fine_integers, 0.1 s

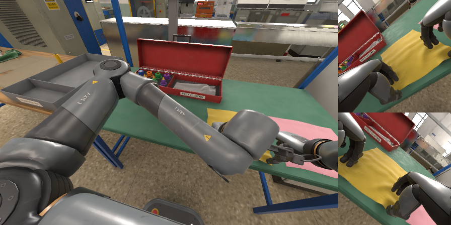R 385 -274 32, 0 1 -100, 100 2 0, 38, tips 17 20 124, 26 74 125, 6 75 124, -13 40 67. L 369 -109 32, -10 0 -99, -99 -4 10, 25, tips 17 -26 124, 25 -68 125, 6 -68 125, -13 -40 67. Base. Head 14 46. Camera 128 20 417, 68 17 -72, 25 -97 0
38491,-27362,3177,-21915,-22402,-138,3822,1701,1968,12375,2603,7429,12462,560,7452,12442,-1312,4036,6660,36930,-10949,3245,22101,-21254,-1114,2488,1711,-2629,12391,2539,-6771,12509,560,-6764,12497,-1310,-4024,6695,0,0,0,2490,7981

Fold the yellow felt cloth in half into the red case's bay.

39544,-27419,3561,-22109,-22209,-140,6202,1698,735,12363,2664,8620,12455,560,8612,12436,-1318,4035,6671,38205,-10857,3728,22106,-21634,-736,5574,1711,-829,12391,2739,-8471,12509,560,-8564,12497,-1325,-4041,6653,4,0,-5,2494,7978
